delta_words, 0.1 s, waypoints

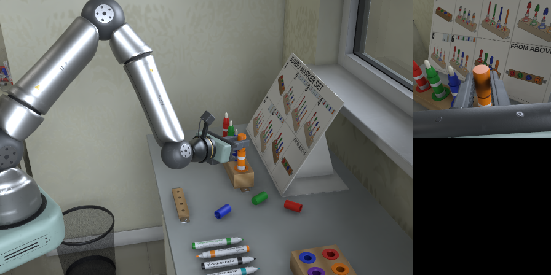R 77 631 1204, 73 21 65, 66 0 -75, 22. Base. Camera 763, -1 46 89, 100 2 0

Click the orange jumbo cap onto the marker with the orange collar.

R down 3 tipaway 1 tipright 2 close 21 B500500500
